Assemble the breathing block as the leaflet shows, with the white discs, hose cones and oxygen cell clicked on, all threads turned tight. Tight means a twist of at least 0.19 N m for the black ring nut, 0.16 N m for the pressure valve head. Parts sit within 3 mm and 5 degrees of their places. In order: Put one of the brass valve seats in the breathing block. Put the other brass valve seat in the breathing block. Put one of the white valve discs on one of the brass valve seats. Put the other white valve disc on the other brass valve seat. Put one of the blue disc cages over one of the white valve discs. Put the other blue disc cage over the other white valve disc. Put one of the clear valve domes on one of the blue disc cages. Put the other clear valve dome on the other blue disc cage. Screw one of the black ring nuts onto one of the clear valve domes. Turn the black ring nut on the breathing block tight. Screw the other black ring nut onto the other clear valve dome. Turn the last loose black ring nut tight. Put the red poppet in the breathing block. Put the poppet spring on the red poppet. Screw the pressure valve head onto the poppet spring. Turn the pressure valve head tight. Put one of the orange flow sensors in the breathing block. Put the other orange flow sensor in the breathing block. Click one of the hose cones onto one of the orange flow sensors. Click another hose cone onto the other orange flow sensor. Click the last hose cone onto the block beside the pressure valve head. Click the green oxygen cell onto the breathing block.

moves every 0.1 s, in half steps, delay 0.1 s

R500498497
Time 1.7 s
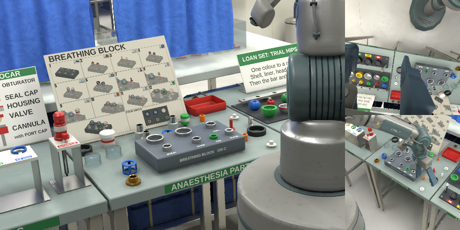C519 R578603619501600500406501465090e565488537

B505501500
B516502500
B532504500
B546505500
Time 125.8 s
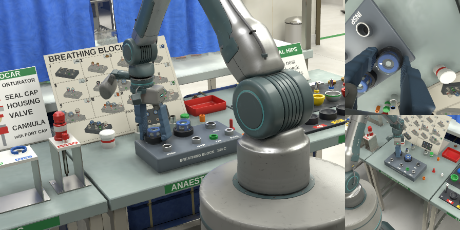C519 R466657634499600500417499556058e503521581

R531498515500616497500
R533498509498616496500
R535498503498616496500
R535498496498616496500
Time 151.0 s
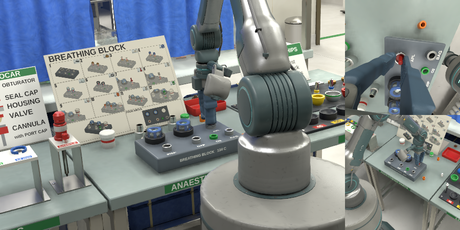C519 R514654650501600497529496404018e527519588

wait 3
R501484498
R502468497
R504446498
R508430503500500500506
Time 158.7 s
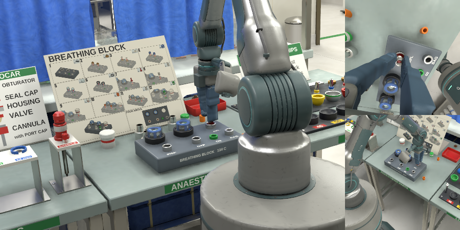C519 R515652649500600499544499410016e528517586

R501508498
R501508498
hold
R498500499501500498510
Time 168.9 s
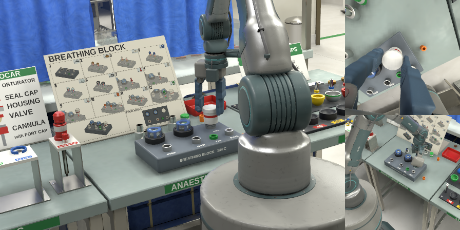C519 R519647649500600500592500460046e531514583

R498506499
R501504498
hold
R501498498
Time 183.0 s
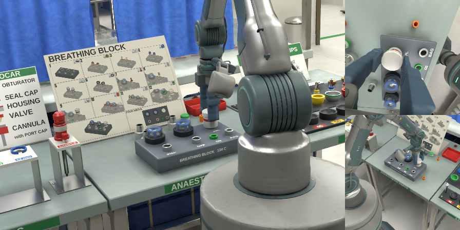C519 R515650646500600500528500404047e529514582

R491498496500558500500
R484498498498586499500
R480498500498606499500
R479498505500616500500
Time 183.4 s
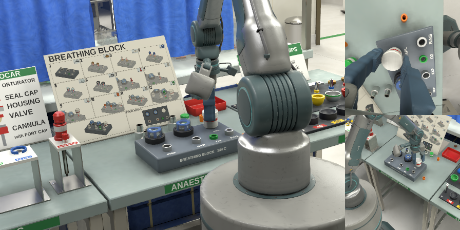C519 R513650646501600500482500402047e528514582

R481496509500616500500
R485496514500616503500
R488496516502616501500
R494496518502616501500
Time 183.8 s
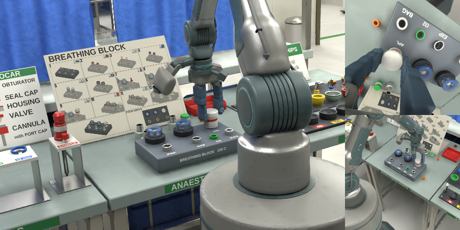C519 R509650648501600499414500448047e526515584

R498496520502618501500
R503496520503618500500
R507496517501618498500
R513496517501616498500
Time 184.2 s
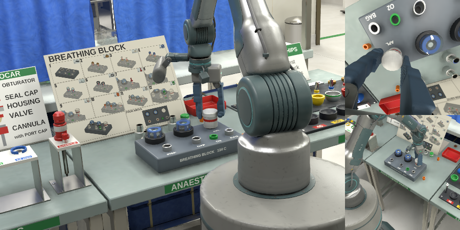C519 R508650653500600500404500530047e525517587

R515496513501616498500
R520496510500616497500
R523496506500618497500
R523496502500618497500
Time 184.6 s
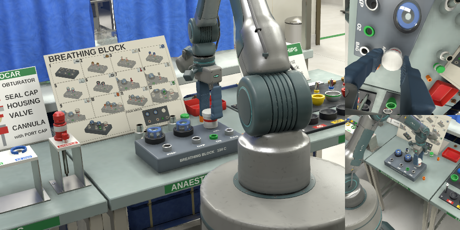C519 R511650656499600500449499586047e527519588

R524496498500616497500
R523496492497616498500
R521496488497616498500
R517496483497616498500
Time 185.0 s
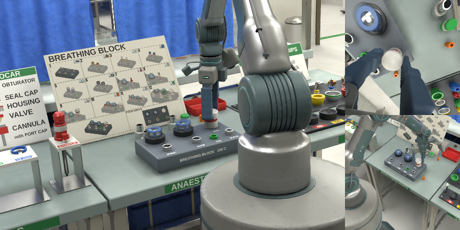C519 R516650657499600501541499591047e529518588

R514496481496612499500
R510496483497584500500
R504496488497552500511
R501496491497524500500
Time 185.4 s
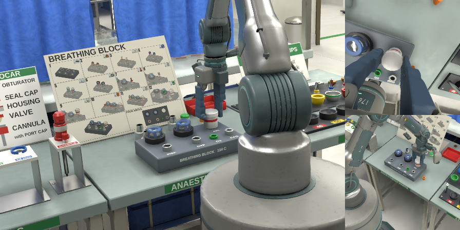C519 R519650654500600501590499544047e531517587

hold
hold
hold
hold
R496496505500470500500
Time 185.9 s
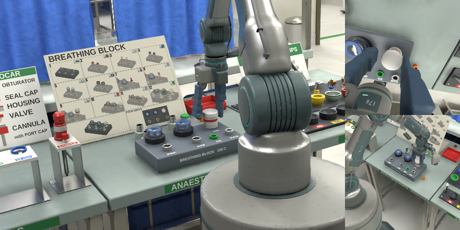C519 R519650653500600500593500538058e531517587

R496496512500440500500
R490496517500410500500
R484498515500394500500
R476498512502384501500
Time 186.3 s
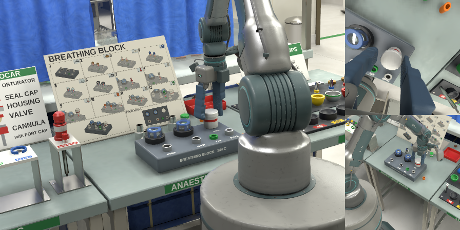C519 R519650655500600500578500562058e530518588

R475498507502384501500
R474498501502384501500
R474498496500384503500
R474498491499384502500
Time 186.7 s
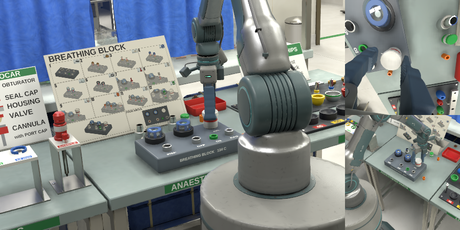C519 R514650658501600500496500600058e528519589

R478496486500384500500
R481496481502384501500
R483498475500384503500
R490498473500384503500
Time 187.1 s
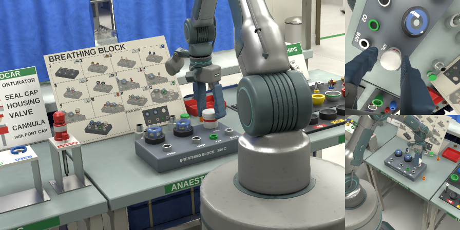C519 R509650655501600500423500563058e525519588

R496498472499384502500
R500496473500384500500
R504498474500384500500
R512498474500384500500
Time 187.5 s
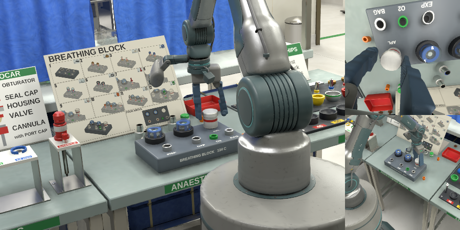C519 R507650650500600500401500484058e525516585

R516498475499384502500
R520498480499384502500
R522498486500384500500
R526498492500384500500
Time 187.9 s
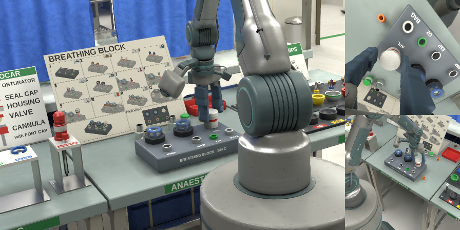C519 R510650645500600500446500416058e527514583

R526498494500390500500
R519498501500416500500
R511498505501448498485
R505498504501476498500
